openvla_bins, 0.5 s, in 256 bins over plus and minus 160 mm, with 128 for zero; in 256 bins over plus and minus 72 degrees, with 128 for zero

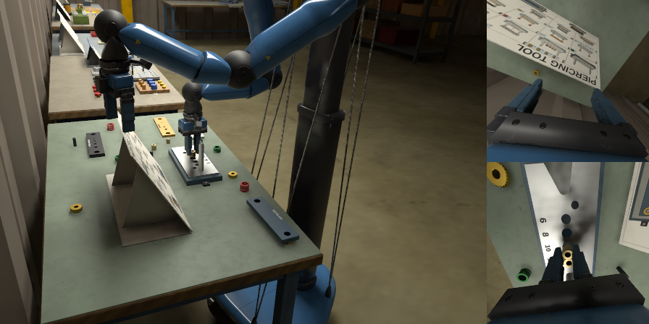R -188 -43 1484, -5 90 44, -87 18 -47, 21. L -309 -105 998, -5 89 44, 61 38 -69, 94. Base. Camera 691, 5 -89 -44

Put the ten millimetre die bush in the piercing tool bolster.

127 136 131 129 129 128 0 128 128 128 128 128 128 255 128 128 128
